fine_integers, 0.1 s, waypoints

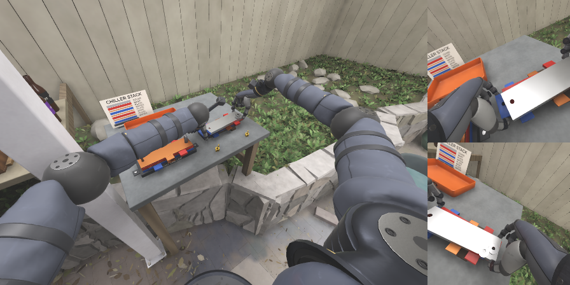R 660 -427 47, -4 23 -97, 98 22 1, 35, tips 15 13 124, 15 80 125, 6 45 63, -10 43 56, -22 42 51. L 628 -220 19, 6 -28 -96, -99 -17 -1, 35, tips 14 -12 124, 15 -79 125, 6 -45 62, -10 -43 56, -22 -41 51. Base. Camera 125 -37 465, 66 -32 -69, -43 -90 0
66023,-42670,4684,-18483,-23051,-2296,3480,1458,1278,12436,1512,8002,12541,630,4514,6295,-985,4283,5567,-2202,4190,5090,62817,-22008,1947,22437,-19002,3444,3511,1449,-1226,12428,1486,-7945,12545,621,-4529,6241,-986,-4317,5614,-2174,-4144,5111,0,0,0

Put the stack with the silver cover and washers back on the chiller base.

66003,-42693,4754,-18895,-22741,-2345,1919,1768,3288,12204,1743,6021,12241,633,4446,6300,-1004,4238,5616,-2173,4210,5105,62779,-22013,2143,22429,-19003,3443,1932,1579,-3222,12131,1686,-5952,12219,625,-4451,6318,-997,-4341,5602,-2090,-4009,5233,13,0,9
